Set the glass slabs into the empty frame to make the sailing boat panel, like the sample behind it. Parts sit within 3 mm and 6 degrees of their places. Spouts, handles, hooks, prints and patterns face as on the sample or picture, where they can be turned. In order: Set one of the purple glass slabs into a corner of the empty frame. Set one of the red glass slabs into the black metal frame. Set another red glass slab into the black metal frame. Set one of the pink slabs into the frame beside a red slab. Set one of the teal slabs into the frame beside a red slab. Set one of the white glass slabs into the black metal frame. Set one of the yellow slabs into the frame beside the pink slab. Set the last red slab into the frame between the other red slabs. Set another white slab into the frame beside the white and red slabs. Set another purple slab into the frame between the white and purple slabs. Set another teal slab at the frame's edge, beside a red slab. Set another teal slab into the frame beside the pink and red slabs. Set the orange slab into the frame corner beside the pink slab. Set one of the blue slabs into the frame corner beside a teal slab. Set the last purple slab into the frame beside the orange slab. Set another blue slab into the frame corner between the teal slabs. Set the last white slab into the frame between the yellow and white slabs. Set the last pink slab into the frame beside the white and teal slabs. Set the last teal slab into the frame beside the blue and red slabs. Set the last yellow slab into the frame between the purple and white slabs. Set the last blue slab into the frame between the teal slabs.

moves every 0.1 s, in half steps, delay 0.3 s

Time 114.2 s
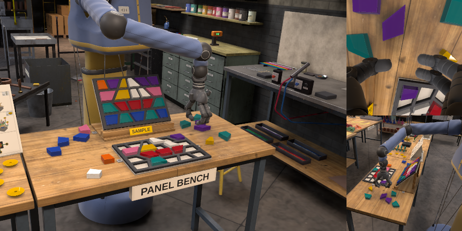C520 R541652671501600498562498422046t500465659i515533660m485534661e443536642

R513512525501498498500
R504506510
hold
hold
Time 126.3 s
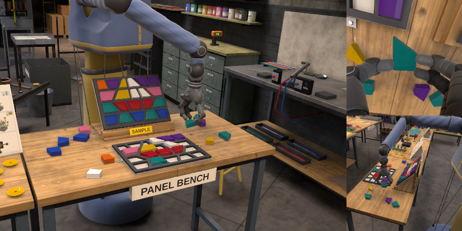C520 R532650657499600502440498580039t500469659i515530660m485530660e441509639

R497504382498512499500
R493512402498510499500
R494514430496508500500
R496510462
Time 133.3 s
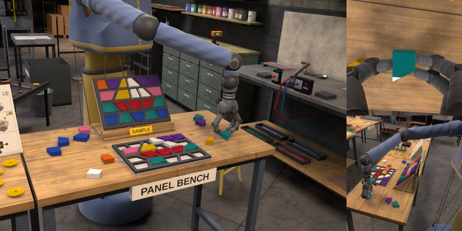C520 R575658659502600501584498554039t500468659i515530660m485530660e471536661

R412474431502462501500e426468443
R401486424502460501500e422470444
R398490421500460500500t500509496i500492497m500492497e416474446
R395498424499460502500e418482453
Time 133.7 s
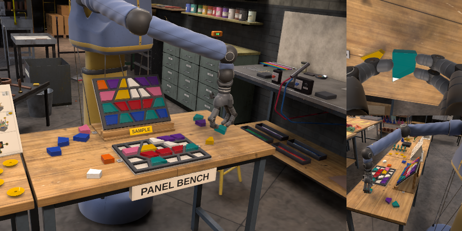C520 R561650649502600501570498572039t500468659i515529660m485529660e457529649

R398494423499460502500t500511496i500491497m500491497e422480459
R398496423501460503500e419480464
R398496423502460501500e421480467
R398496423500460500500e423478470
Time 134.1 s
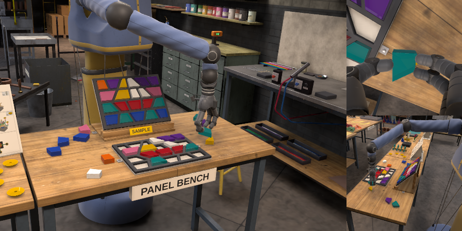C520 R542650634501600501548498588039t500468659i515529660m485529660e437523638

R398494423499460502500
R396496422499460502500
R398496423499460502500
R396496422499460502500
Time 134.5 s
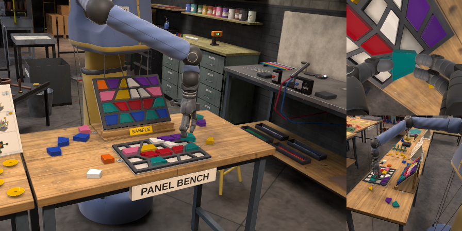C520 R516650615501600502516498599039t500468660i515529661m485529661e419517631

R398494423500458500500e439482485
R398496423500460500500e440478493
R399500426497460501500
R407504431497462501500
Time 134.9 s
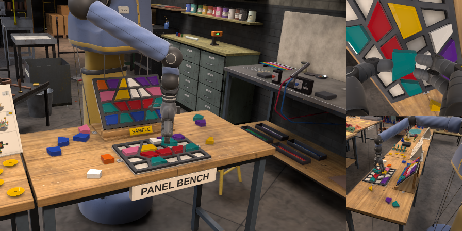C520 R497650600500600502490498599039t500468660i515529661m485529661e403513627

R420510443499464502500
R443512459499472502500
R470510479500484500500
R486504492498492499500
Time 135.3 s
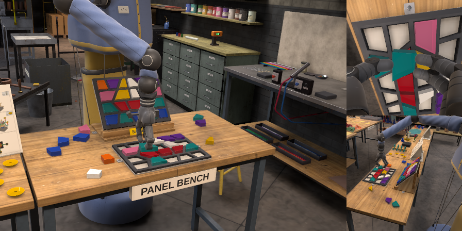C520 R476651584499600502461498592039t500468660i515529661m485529661e392510626

hold
R498496504
hold
hold
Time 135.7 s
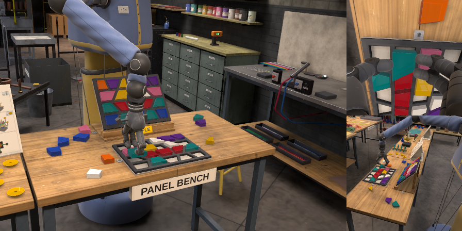C520 R470654579499600502451498587039t500468660i515529661m485529661e389510626

R501498503
R500502504
R500504504
R501506507
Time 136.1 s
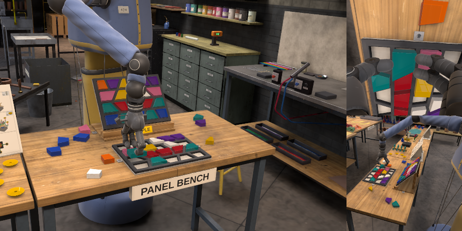C520 R469654579499600501451498587039t500468660i515529661m485529661e389510626

R501506507
R500508506t500511494
R500508504
R500510504
